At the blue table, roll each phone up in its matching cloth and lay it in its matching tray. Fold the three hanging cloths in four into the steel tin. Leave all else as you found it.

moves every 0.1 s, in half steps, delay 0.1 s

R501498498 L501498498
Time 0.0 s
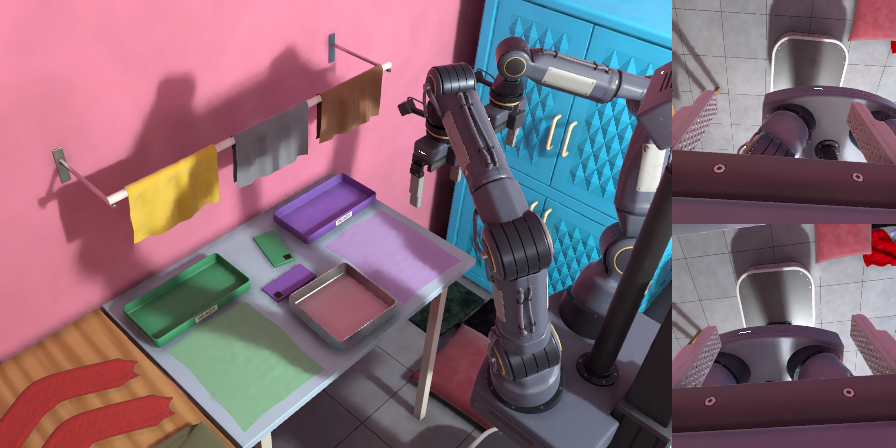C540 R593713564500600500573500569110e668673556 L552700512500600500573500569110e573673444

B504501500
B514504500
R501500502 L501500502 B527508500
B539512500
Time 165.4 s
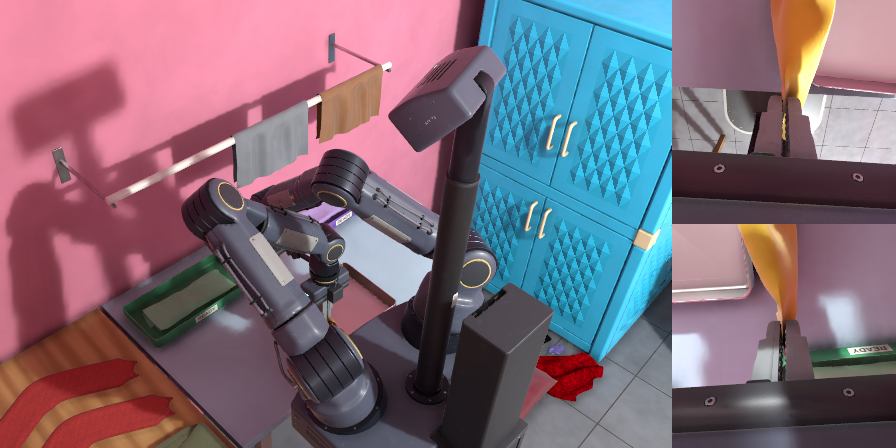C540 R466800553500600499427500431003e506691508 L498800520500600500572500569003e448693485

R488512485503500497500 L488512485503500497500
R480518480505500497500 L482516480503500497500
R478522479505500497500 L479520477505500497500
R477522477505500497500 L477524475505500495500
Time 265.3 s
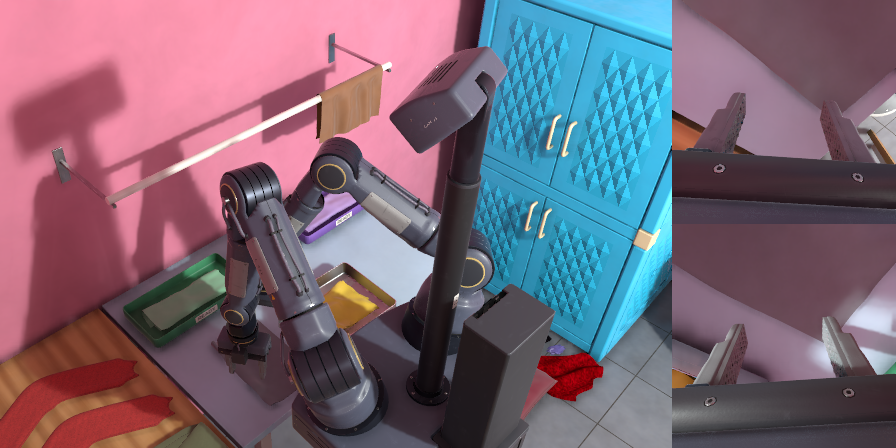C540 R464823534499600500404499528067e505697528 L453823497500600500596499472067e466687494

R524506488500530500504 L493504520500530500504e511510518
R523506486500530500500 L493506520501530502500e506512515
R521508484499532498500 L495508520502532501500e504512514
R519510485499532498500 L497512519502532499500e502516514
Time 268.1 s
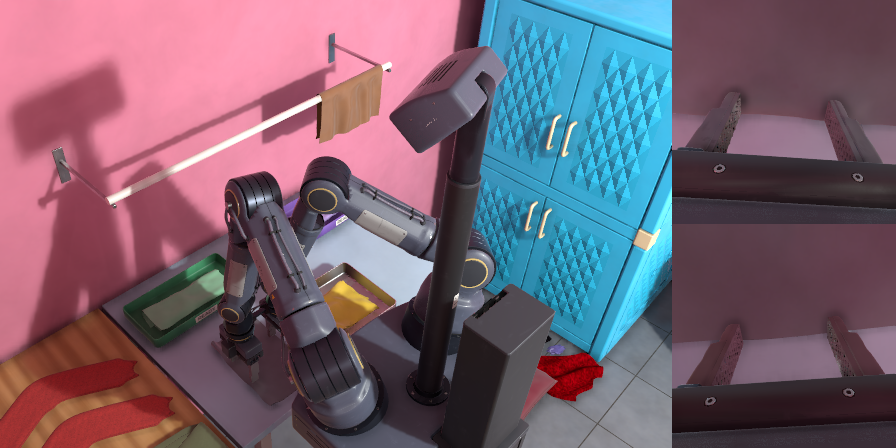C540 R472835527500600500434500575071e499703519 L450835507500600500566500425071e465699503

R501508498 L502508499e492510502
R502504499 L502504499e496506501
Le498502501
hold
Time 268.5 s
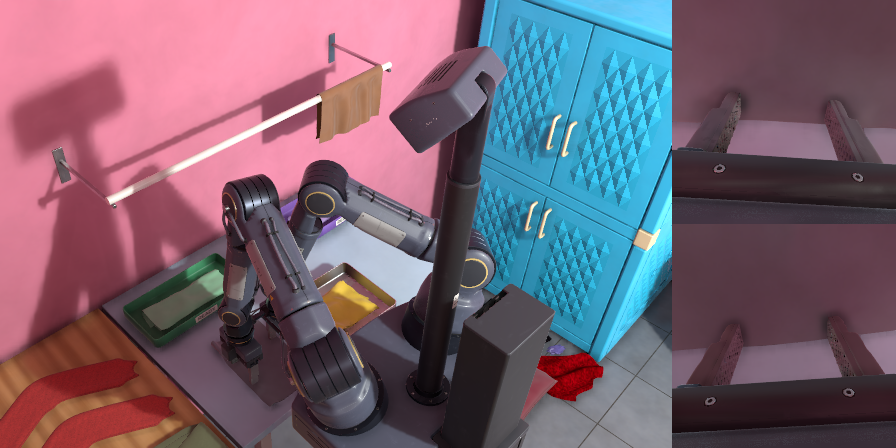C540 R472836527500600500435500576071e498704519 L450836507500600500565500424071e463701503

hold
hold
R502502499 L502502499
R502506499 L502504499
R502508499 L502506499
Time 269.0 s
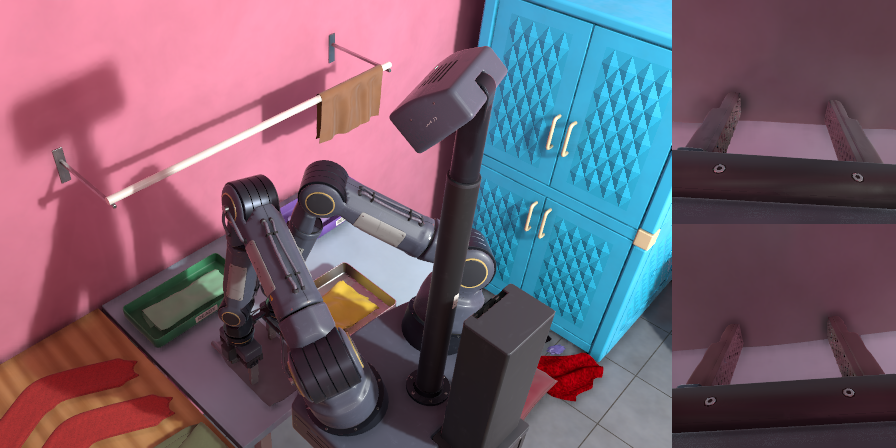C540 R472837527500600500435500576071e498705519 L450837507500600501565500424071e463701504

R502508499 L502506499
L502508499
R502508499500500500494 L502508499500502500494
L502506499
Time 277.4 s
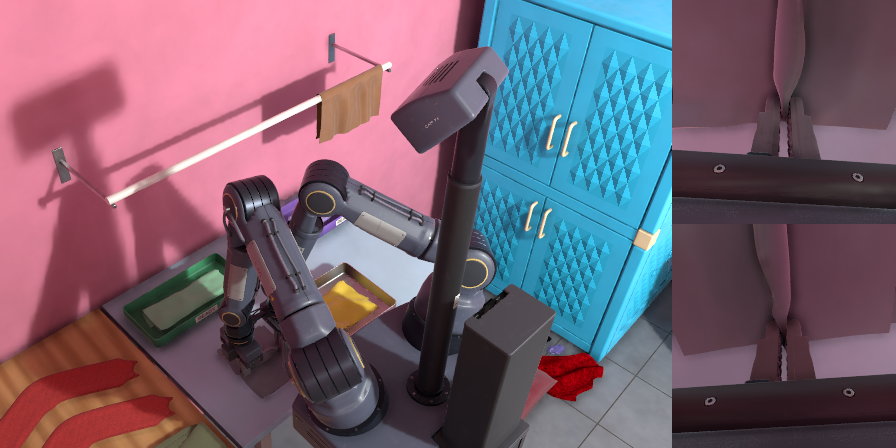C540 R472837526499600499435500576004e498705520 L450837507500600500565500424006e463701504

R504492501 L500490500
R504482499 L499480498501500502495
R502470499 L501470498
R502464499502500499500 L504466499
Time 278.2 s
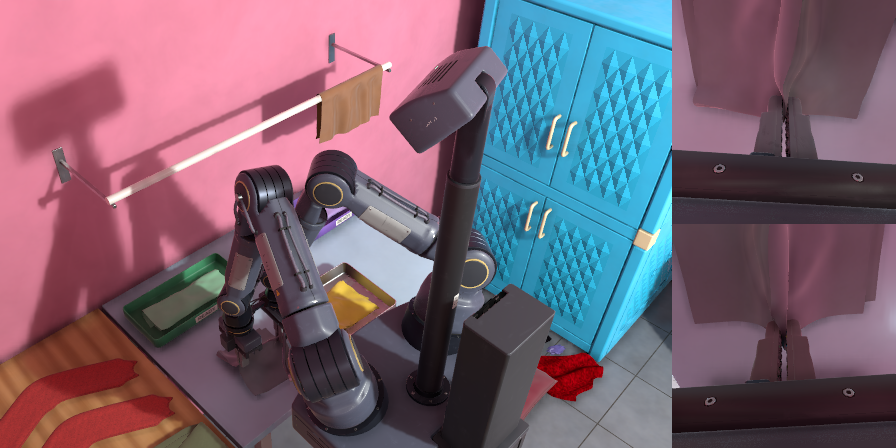C540 R472826527501600501435500576004e504695518 L450826508499600500565500424003e474691502

R504452507 L506452507500498500500
R505448511 L506448513e542466485
R508444516502498499500 L508444516
R510444520 L510442520501500502500
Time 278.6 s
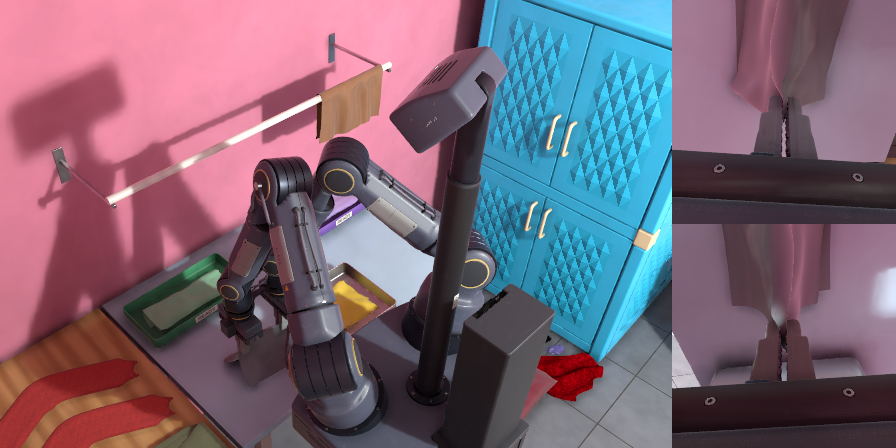C540 R473815529500600501435500576004e510687518 L451815510499600500566500425003e483684498

R510446520501498502500 L510446520502498501500
R507454519 L509454518
R506464515 L506466515
R504478509502500499500 L504480507501500502500
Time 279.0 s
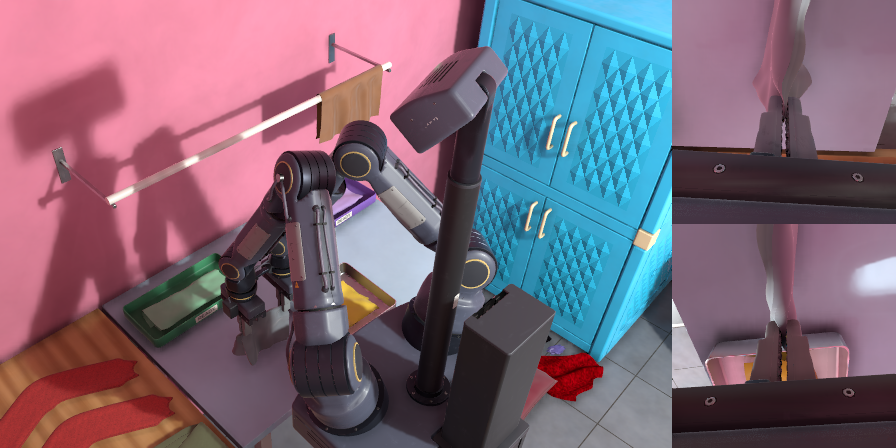C540 R474804533500600501434499575004e517680520 L453804514499600501566502425003e492679495

L503490503
hold
hold
hold
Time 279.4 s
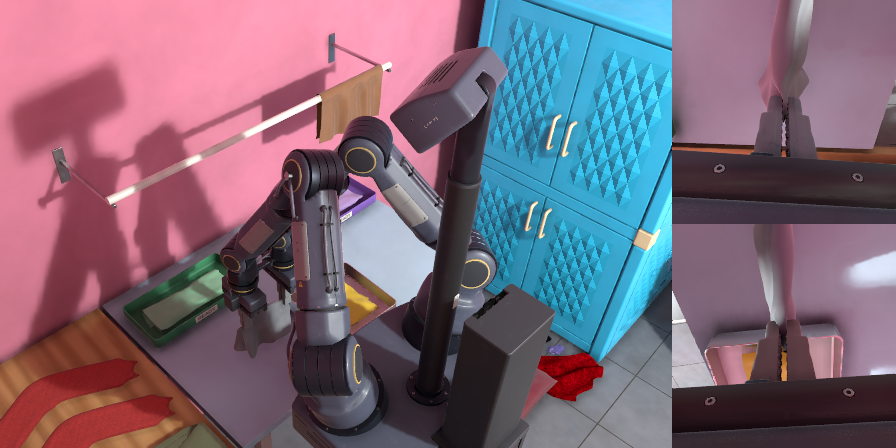C540 R474802534500600502434499575004e518679520 L453802515498600501566502425003e493678495

hold
hold
hold
hold
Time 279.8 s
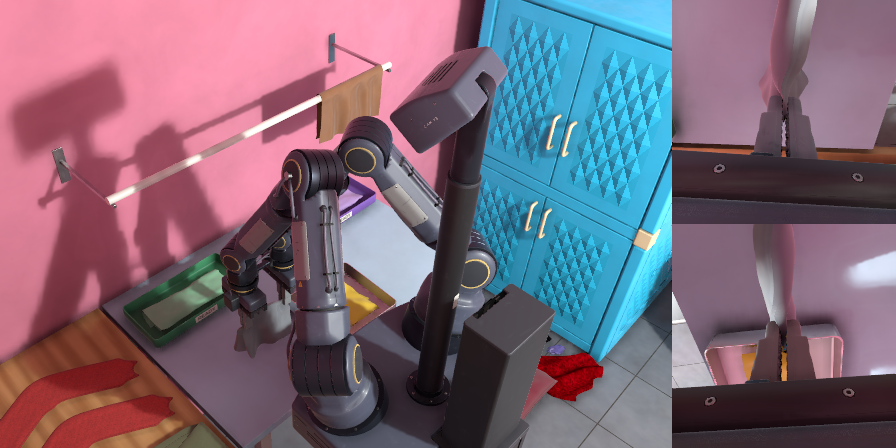C540 R474802534500600502434498575004e518679520 L453802515498600501566502425003e493678495

R502498499
hold
hold
hold
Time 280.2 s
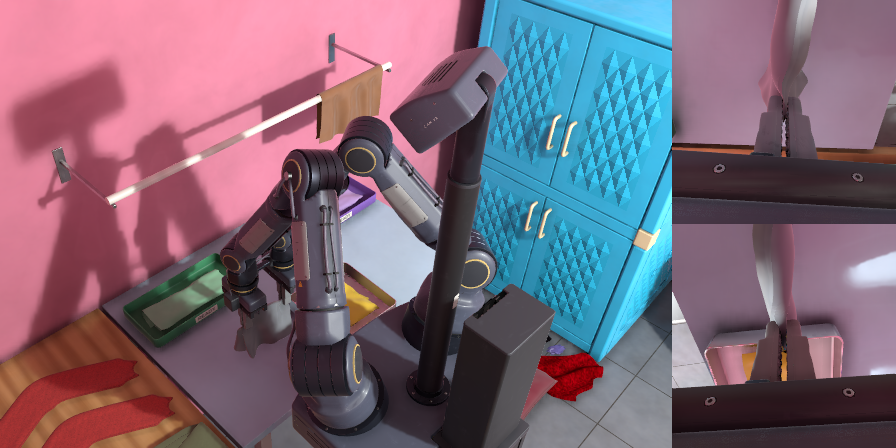C540 R474802534500600502434499575004e518679520 L453802515498600501566502425003e493678495

hold
hold
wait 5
R502498508 L502498508
R505496517501500502500 L505496517
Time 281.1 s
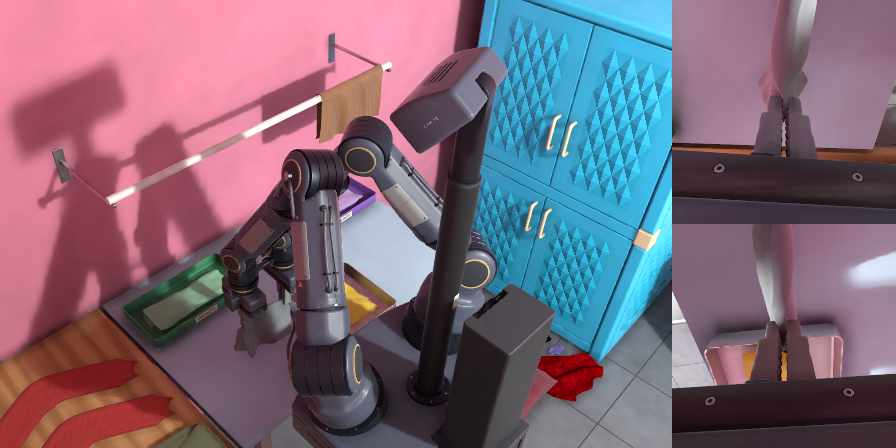C540 R474802534500600502434499575004e518679520 L453802515498600501566502425003e494679495

R507492535e507498517 L507494535
R510490553501500502500e509498527 L509492551
R512490567501500504500 L511490565502500501500
R516492574 L514490575
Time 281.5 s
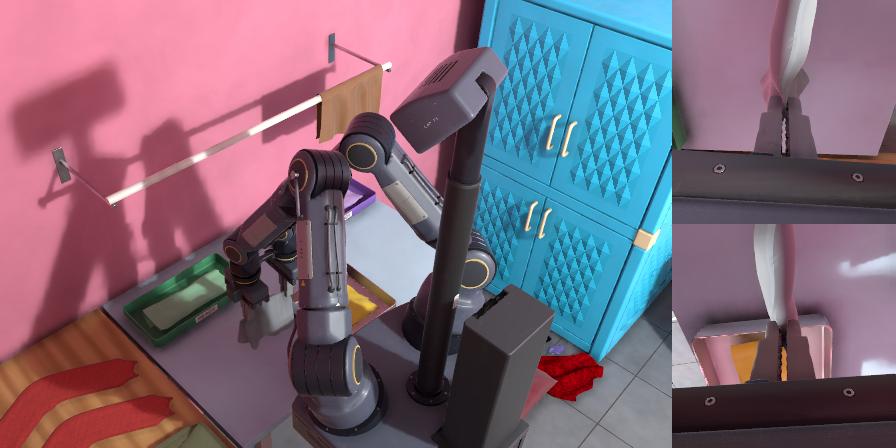C540 R476801543498600502434497575004e520679526 L454801524498600501566502425003e498682498

R518492576503500503500 L519492578504500501500
R518494576 L520494575
R520496575502500501500 L520496575502500501500e519528524
R522500577502500501500 L520500575503500503500e517530525
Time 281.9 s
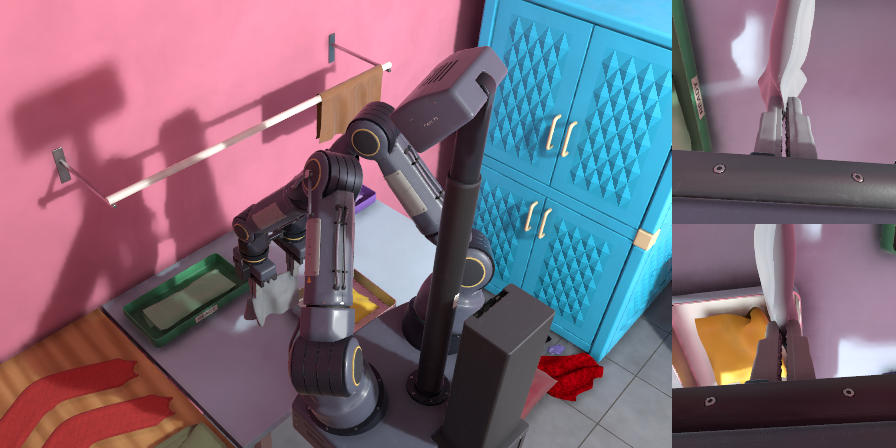C540 R479799560496600503434495575004e524679536 L458799541497600503566504425003e504688504

R523500581503500503500 L523502581
R526502584503498503500 L526502584502500501500
R528504582 L528504582502500501500
R529506577504500501500 L529506577504498501500
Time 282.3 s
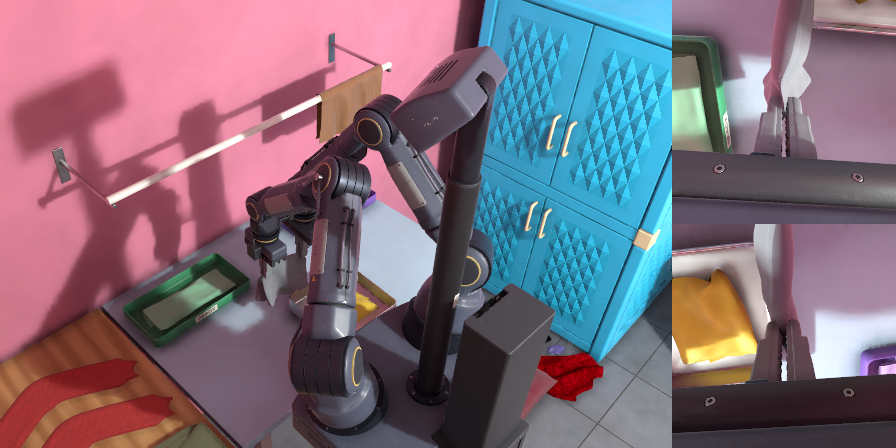C540 R485800579495600505433493574004e529681547 L463800559496600504566506425003e508696510

R530508565 L530508565505498503500
R530510550502500501500 L532510550
R531520537 L532520535502500501500
R530530529502500501500e502518524 L528530528
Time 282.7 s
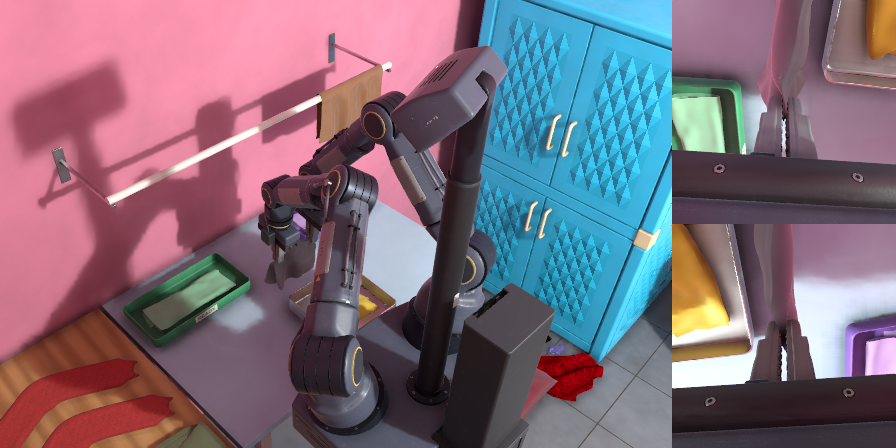C540 R491803592494600506433491574004e532684555 L470803573494600506567508426003e512704514

R524534521503500503500 L522534521502500501500
R517530510503500503500 L517530510504500501500
R518522491504500501500 L518522491505500503500
R524514475504500501500 L524516475e518490491
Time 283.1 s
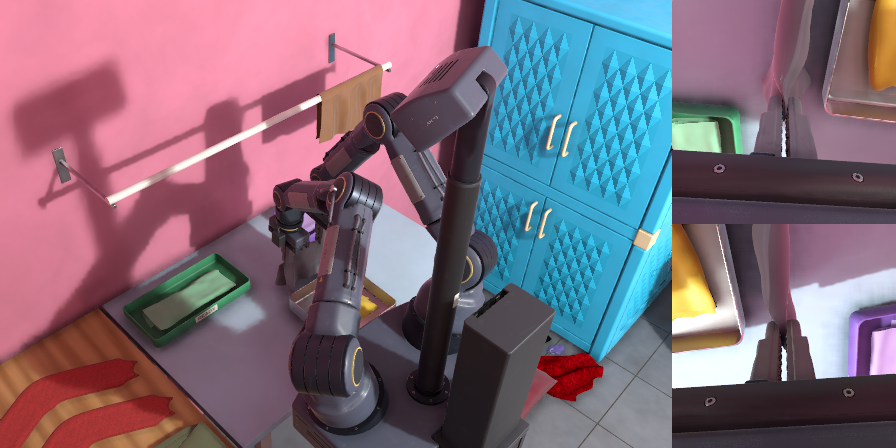C540 R496810596492599508434489574004e532687558 L474810577493599508567510426003e515709516

R531508463503500503500 L534510464503500503500e523480486
R537508459503500503500 L537508459503500503500e533480483
R537510459505500503500 L537508459503500503500
R533510462505500505500 L531510461505500505500
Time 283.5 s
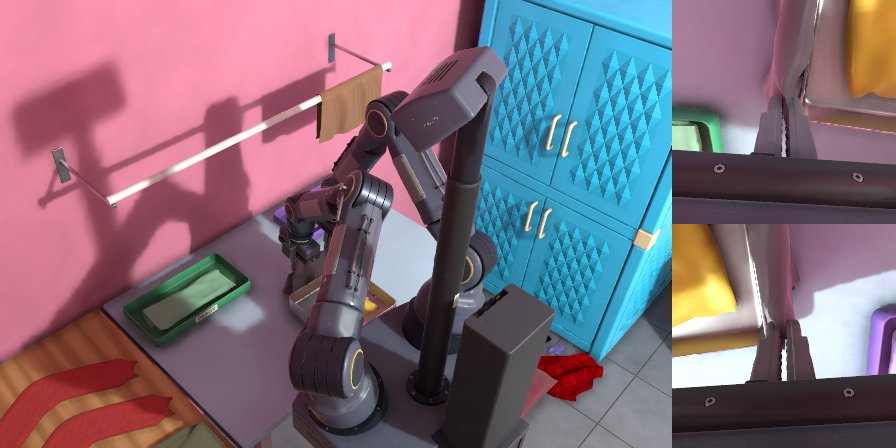C540 R503812589490599510434486574004e534684556 L482813569491599510566514427003e522704512

R531510463505500505500 L530510463505500505500
R532510465505500505500 L532508465505500505500
R530510465505500505500 L532510465505500505500
R529510468505500505500 L530512465505500505500
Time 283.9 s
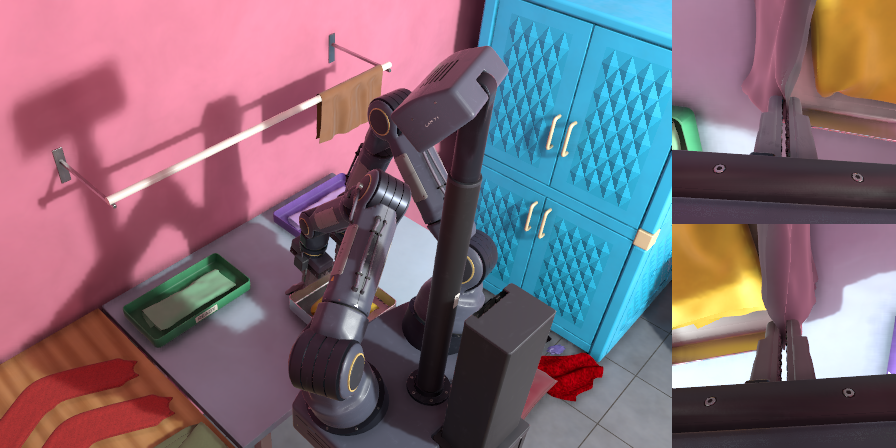C540 R510815581486598514435480573004e535683555 L489815562487598514566519427003e529702508

R527512468505500505500 L527512468505500505500
R525514469505500505500 L525512471505500505500
R525516471505500505500 L524514473505502505500
R526516472505500505500 L526518472505500505500
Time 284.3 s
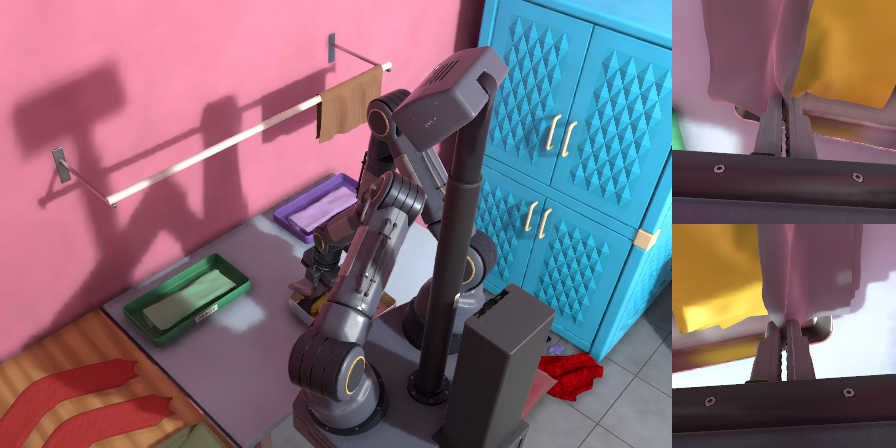C540 R516818575483597518435475572004e533684555 L494818555484597518565524428003e534701505

R524518475505500505500 L524518473505500505500
R522518475505500503500 L522518473505500505500e513498493
R521518476505500503500 L521518476505500505500
R519516476505500505500e489528520 L519516478505500505500
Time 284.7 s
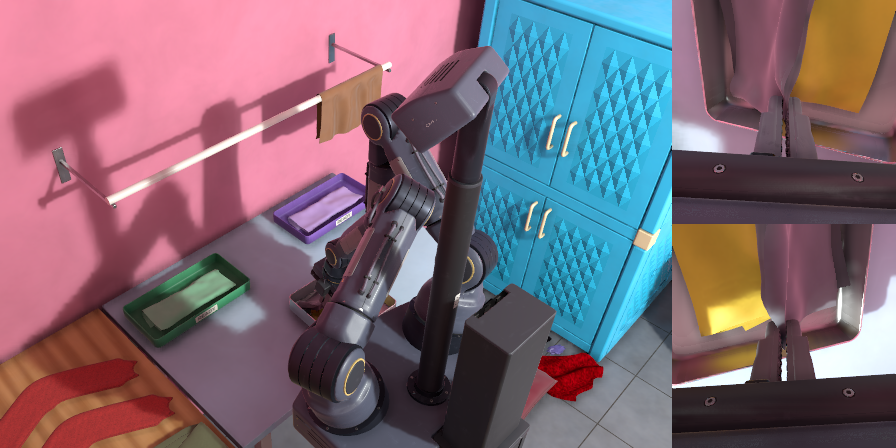C540 R521822570480596522436470571004e529689557 L500822550480596522564529429003e538701503

R519516476505500505500 L519516478505500505500
R517516479505500505500 L517516479505500505500
R516518481505500505500 L515518479505500505500
R514518482505500505500 L516516481505500505500
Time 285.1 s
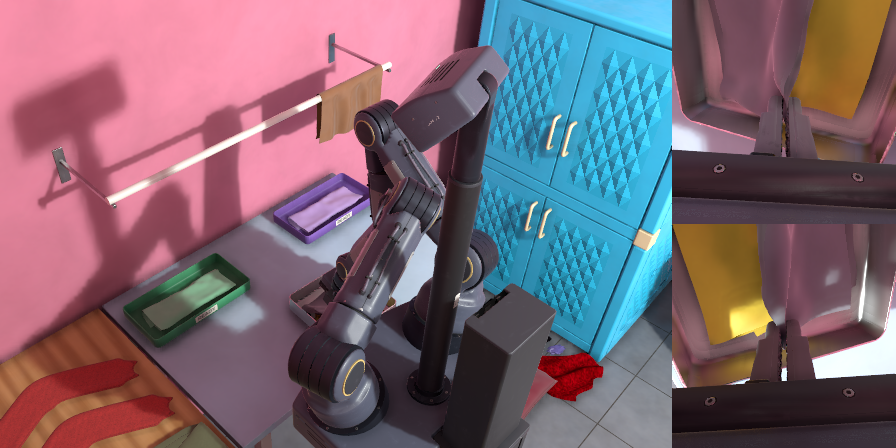C540 R525826565477594526437465570004e526696561 L503826546477594525563534430003e541703502

R512516484505500505500 L514514484505500503500
R513512486 L511512487505500503500
R508508490503500503500 L506510490
R504504493 L504506493
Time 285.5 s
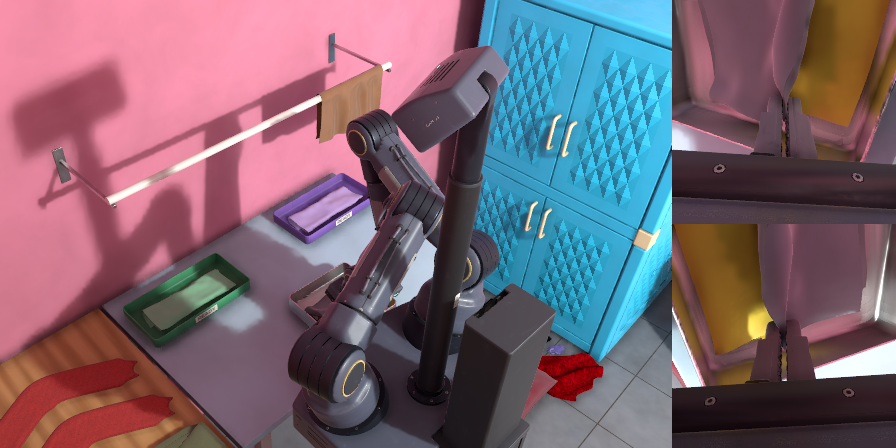C540 R528830563474592528438462569004e523702564 L506829543474592528562538431003e543704502

hold
hold
hold
L501498498501500502500
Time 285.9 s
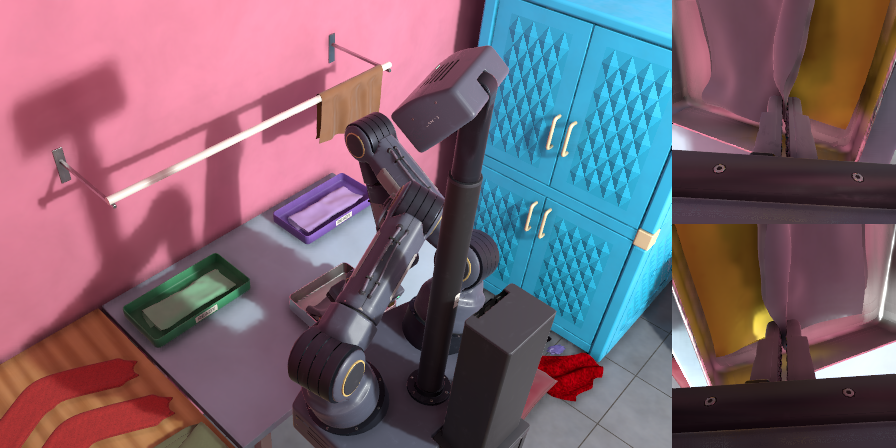C540 R528830562473592529439461569004e523703565 L506830543474592528562538431003e542704502

hold
R499500496
R497500497
hold
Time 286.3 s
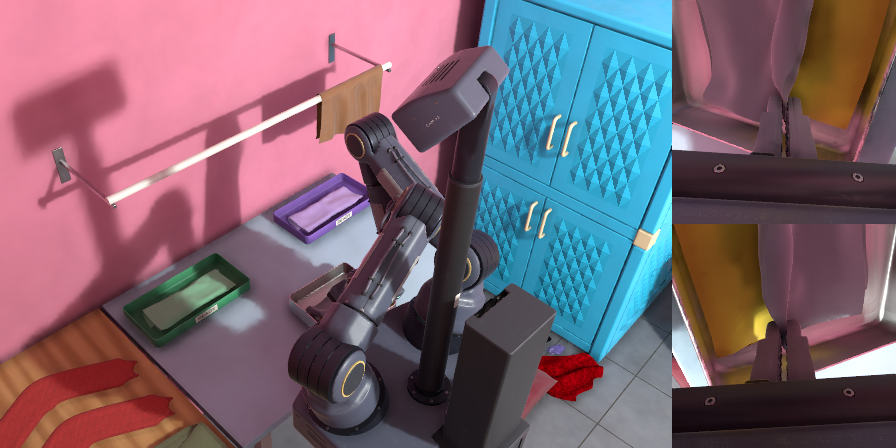C540 R528830562473592529439461569004e523704564 L507830543474592528562539431003e544705501

hold
hold
R501498498500500500504 L499500496502500499510
R501498498499500498512 L499500496499502498513
R503498495 L501500496
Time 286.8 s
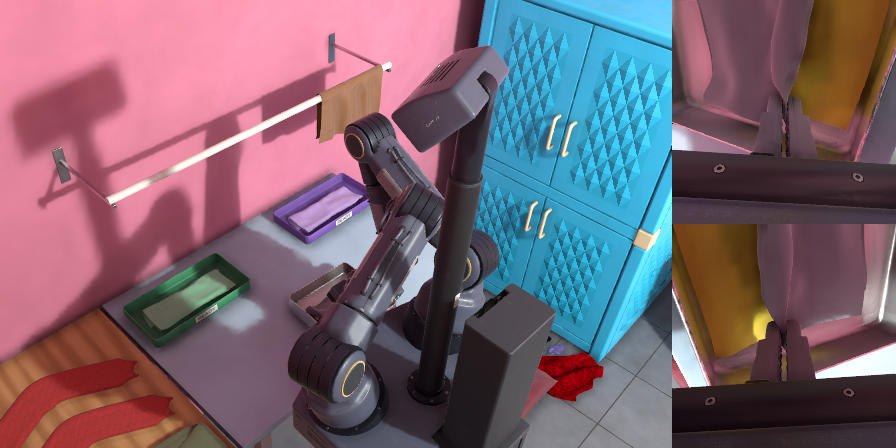C540 R528830562474592529439461569004e523703564 L506830543474592529562539432003e542704502

R506498492497500497500 L504498493497500497500
R513498486492500492500 L511498487492500492500
R516496483489500489500 L514496482489500489500
R514490482486500487500 L514492482489500489500
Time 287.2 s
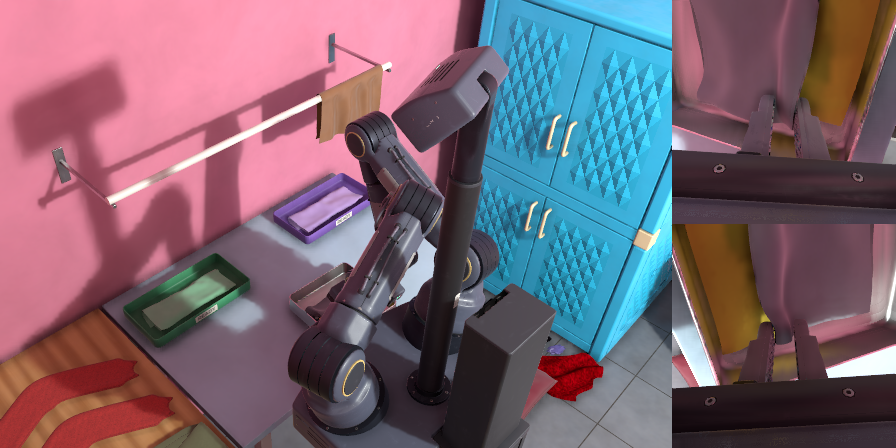C540 R530830560478594525437467570016e524700563 L508830541478594525563533429016e540702502

R512484482486500487500 L514486482486500487500
R509476487489500489500 L511476487487500489500
R507468494489500489505 L504470493489500490505e491478490
R501462502489500490500 L496462499491500490500
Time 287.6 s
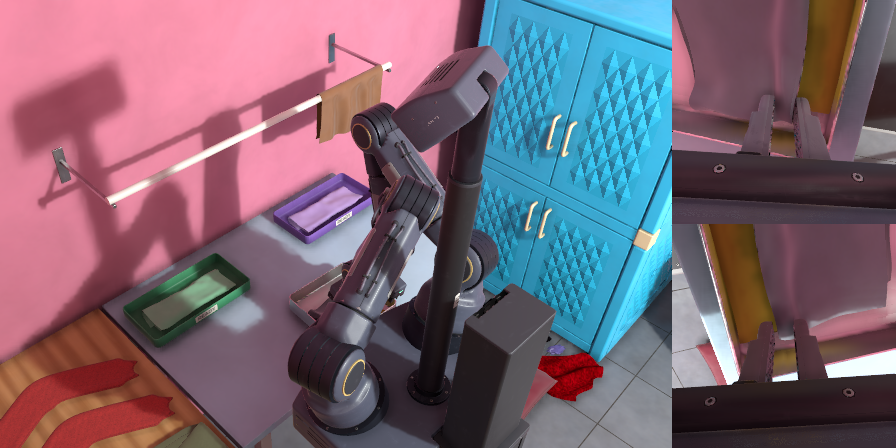C540 R532826558486598516435479573016e529691559 L511826538486598515565521427016e539698500

R492456510492500492510 L486456504492498492510
R490452517494500493500 L480452510492498494500
R489452521495500497506 L478452510495500497506
R485452529498498499500 L471452514498500499500
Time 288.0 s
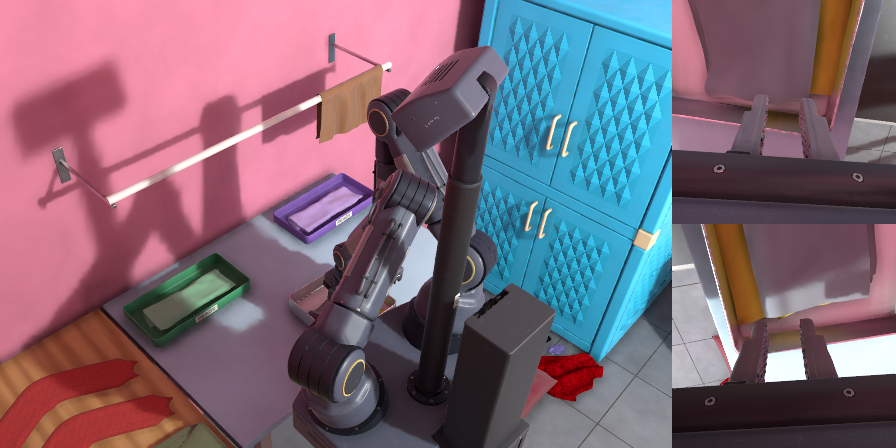C540 R531817561492599509434487574032e538679553 L507817540492599509567512426032e536693498

R482452534499498498505 L467452517499498498505
R477452539499498498500 L460454519
R477454545499498498503 L456456520499498498503e471482499
R481464538499498498500 L463464518e474488503
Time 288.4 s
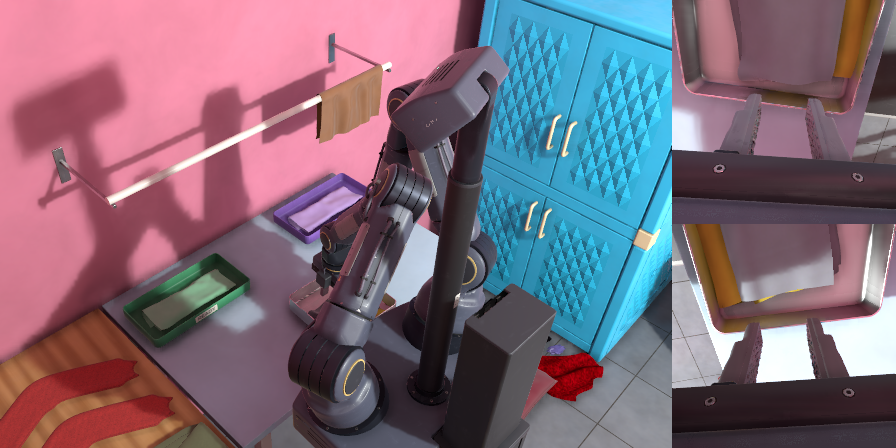C540 R527806569493599508432489573040e547672548 L500807544493599509567511427040e532688497

R486476526500498500500 L472476512500498500500e484494502
R491488513 L487488506e494498502
Le498500501
hold
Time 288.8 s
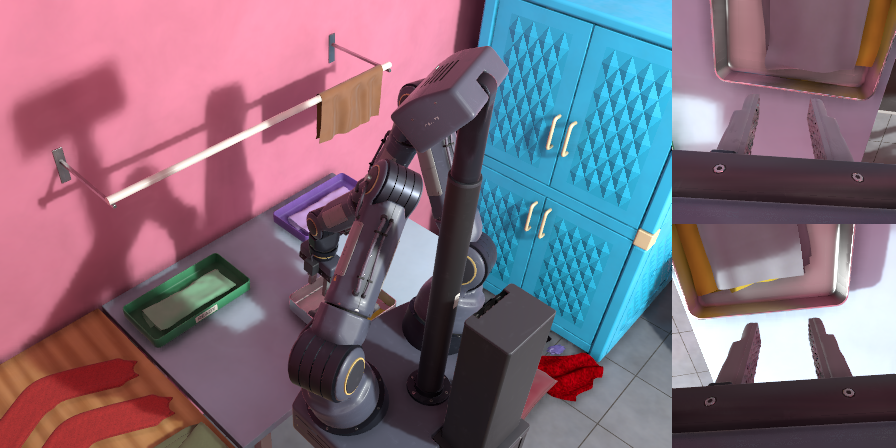C540 R524802574493599508432489572040e549671548 L495803547493599508568510428040e529688497

R501498496
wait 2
L499498496
hold
R499498498 L499500496
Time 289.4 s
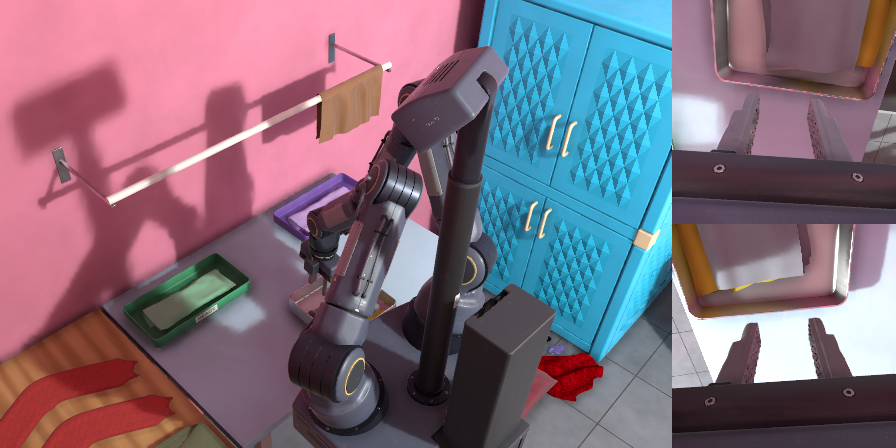C540 R524802574493599508432489572040e549671548 L495803546493599508568511428040e529687497

hold
hold
hold
B500497500
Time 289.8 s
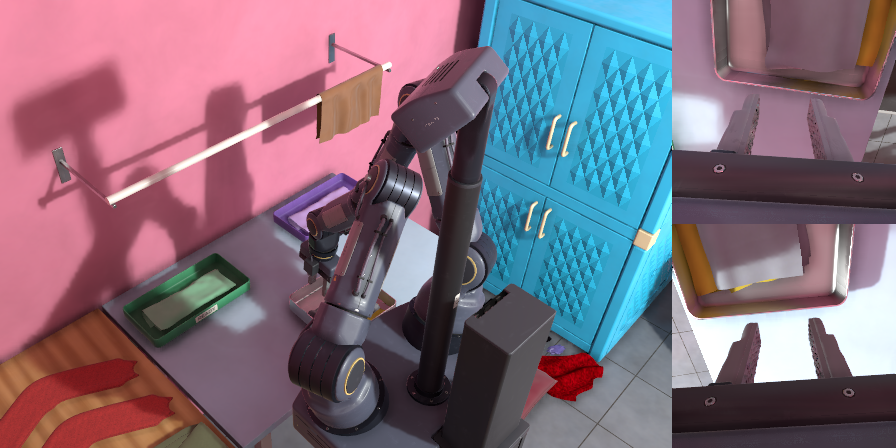C540 R524802574493599508432489572040e549671548 L495803546493599508568511428040e529688497

L499498498 B500489500
B500478500
B500467500
B500456500
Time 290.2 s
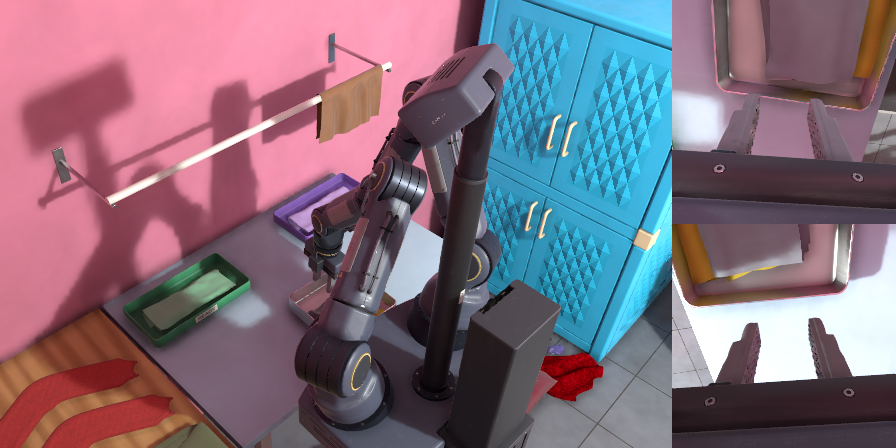C540 R530802580493599508432489572040e555671554 L501803552493599508568511428040e536687503

B501448500
B501442500
B500436500
B500436500
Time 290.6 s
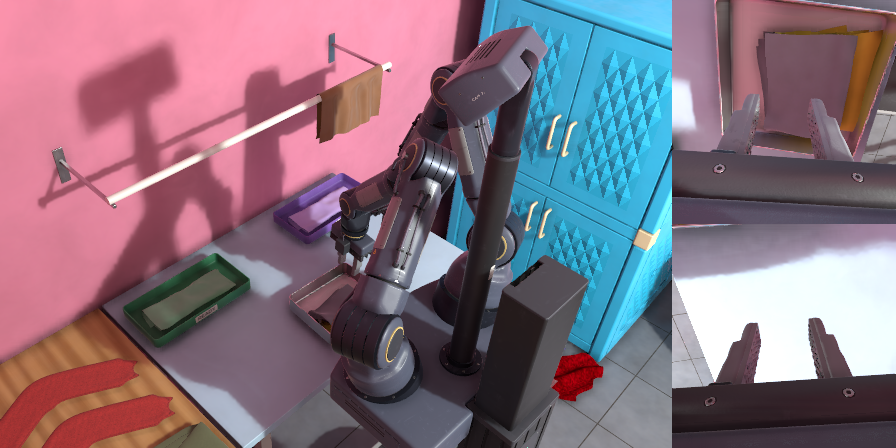C540 R548802597493599508432489572040e573671571 L519803570493599508568511428040e553688520

B500433500
B501437499
B501441499
B500448500
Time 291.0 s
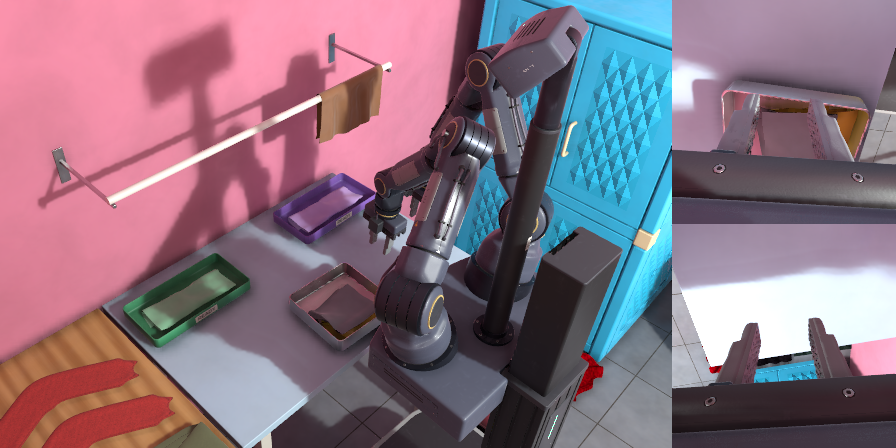C540 R569802617493599508432489572040e593671590 L539803589493599508568511427040e573688539

B500455500
B500465500
B500477500
B500488500
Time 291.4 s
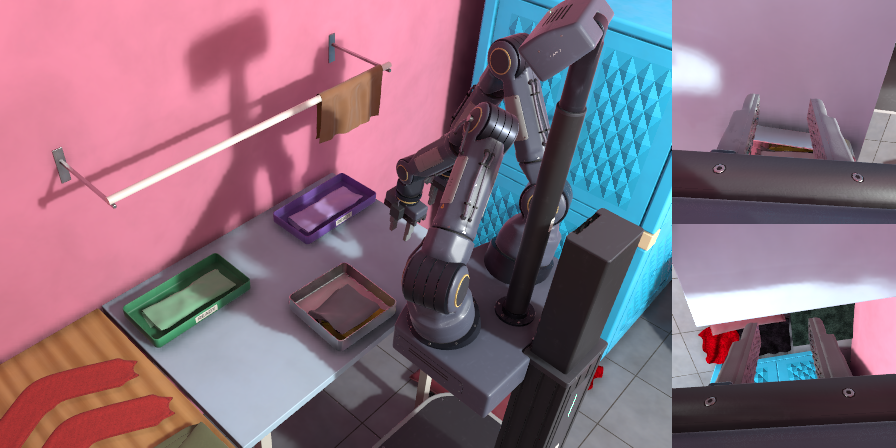C540 R580802628492599508432489572040e604671600 L551803600493599508568511427040e585687550

hold
hold
hold
hold
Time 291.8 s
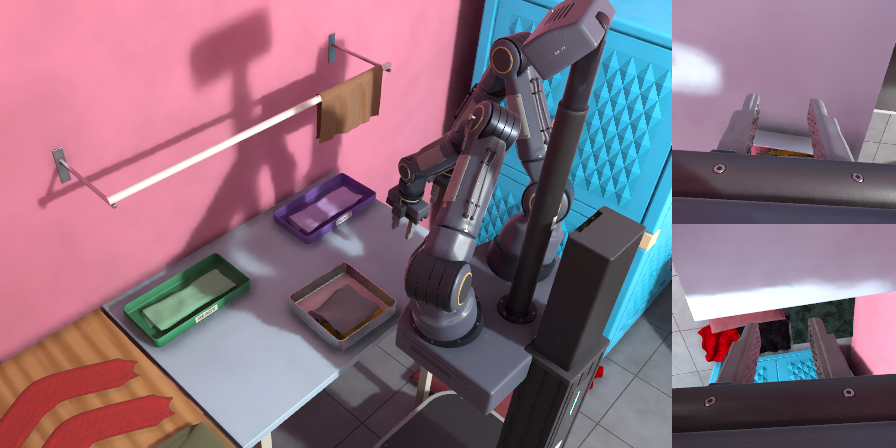C540 R580802628493599508432489572040e605671601 L551803600493599508568511428040e586687551

R495492503 L494492502
R487480507 L485480506
R475464517 L473464513
R466448528502498501503 L464448520502498501503
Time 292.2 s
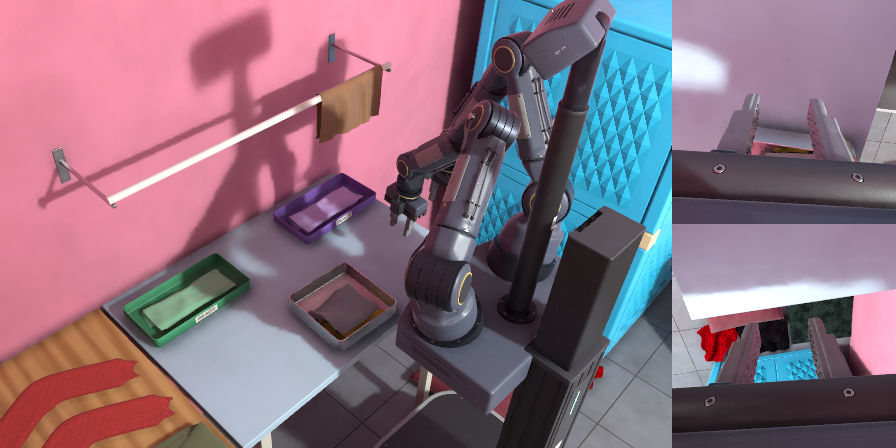C540 R578798630493599508432489572040e607670600 L548799602493599508568511427040e584686550

R457436534 L455434524
R453426535502498501500 L449426528503498503500
R453422535503498503500 L447422526503496503500
R459422532503498503500 L451420525503496503500e495494497
